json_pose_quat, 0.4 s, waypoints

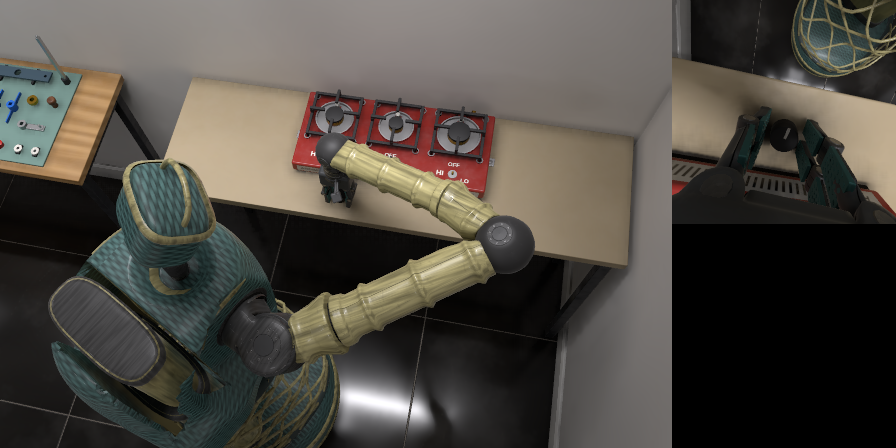R 502 -29 839, -1 0 -100, -38 93 0, 44. Base. Camera -60 -636 2482, 27 31 -91, 63 -77 -8
{"arm": {"position": [0.502, -0.029, 0.839], "rotation": [0.003, 0.193, -0.981, -0.001], "gripper": 0.044}, "base": [0.000, 0.000, 0.000]}

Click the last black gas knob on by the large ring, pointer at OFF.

{"arm": {"position": [0.502, -0.029, 0.840], "rotation": [0.001, 0.193, -0.981, -0.001], "gripper": 0.004}}
